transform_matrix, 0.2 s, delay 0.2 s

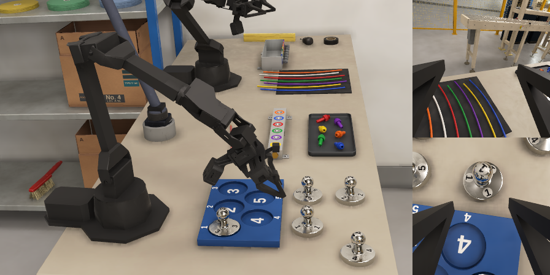R 438 -477 110, 50 14 -85, 29 -96 1, 50. L 272 507 258, 92 -37 -14, -36 -93 10, 66. Camera 611 -1611 777, -25 87 -42, 97 24 -8
right matrix: 0.814 0.288 0.504 0.438 0.251 -0.958 0.142 -0.477 0.523 0.011 -0.852 0.110; gripper: 0.050
left matrix: 0.166 -0.356 0.919 0.272 0.038 -0.929 -0.367 0.507 0.985 0.096 -0.141 0.258; gripper: 0.066

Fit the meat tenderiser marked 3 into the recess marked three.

right matrix: 0.822 0.293 0.489 0.353 0.258 -0.956 0.139 -0.500 0.508 0.012 -0.861 0.111
